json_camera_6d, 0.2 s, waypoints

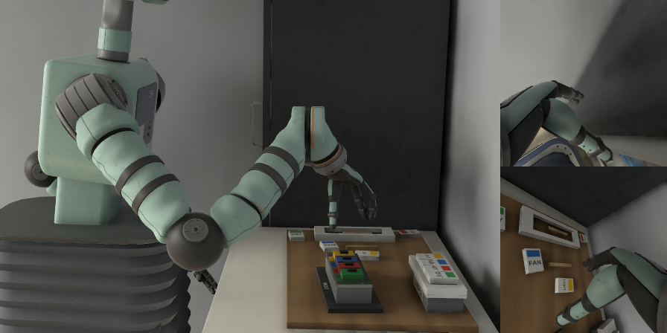R 186 96 1316, 11 99 8, 77 -13 63, 81, tips 13 -8 104, 18 86 105, 3 87 105. L -105 288 1751, 59 63 -51, -34 -38 -86, 81, tips 13 10 103, 18 -89 104, 3 -89 105. Base. Camera 1301, 0 -98 -20
{"right": {"position": [0.186, 0.096, 1.316], "rotation": [-0.632, 0.010, 0.775, 0.767, -0.131, 0.628], "gripper": 0.081, "thumb": [0.013, -0.008, 0.104], "index": [0.018, 0.086, 0.105], "middle": [0.003, 0.087, 0.105]}, "left": {"position": [-0.105, 0.288, 1.751], "rotation": [0.736, -0.677, 0.013, -0.336, -0.381, -0.862], "gripper": 0.081, "thumb": [0.013, 0.010, 0.103], "index": [0.018, -0.089, 0.104], "middle": [0.003, -0.089, 0.105]}, "base": [0.000, 0.000, 0.000]}

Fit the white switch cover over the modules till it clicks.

{"right": {"position": [0.195, 0.092, 1.359], "rotation": [-0.793, 0.096, 0.601, 0.582, -0.172, 0.795], "gripper": 0.081, "thumb": [0.013, -0.008, 0.104], "index": [0.018, 0.086, 0.106], "middle": [0.003, 0.087, 0.105]}, "left": {"position": [-0.105, 0.288, 1.751], "rotation": [0.735, -0.678, 0.012, -0.337, -0.380, -0.862], "gripper": 0.081, "thumb": [0.013, 0.010, 0.103], "index": [0.018, -0.089, 0.104], "middle": [0.003, -0.089, 0.105]}, "base": [0.000, 0.000, 0.000]}
